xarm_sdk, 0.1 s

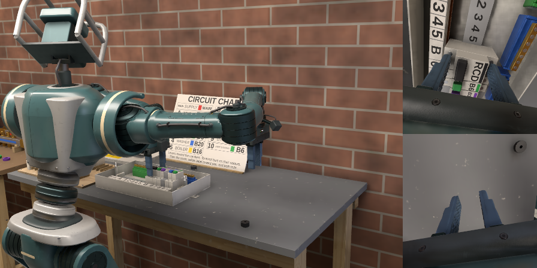R 382 -427 145, 0 0 -100, -100 0 0, 30. L 363 -36 68, 0 0 -100, 100 -1 0, 58. Base. Camera -846 -1101 569, 79 57 -23, 57 -82 -3
right.set_servo_cartesian([381.6, -426.5, 144.6, 179.9, -0.1, -90.2])
right.set_gripper_position(231)
left.set_servo_cartesian([362.9, -36.2, 68.1, 179.8, -0.2, 89.4])
left.set_gripper_position(451)
base.move(0.0, 0.0, 0.0)

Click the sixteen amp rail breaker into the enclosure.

right.set_servo_cartesian([381.5, -426.5, 144.4, 179.9, -0.1, -90.2])
left.set_servo_cartesian([363.1, -35.6, 68.8, 179.9, -0.2, 89.3])
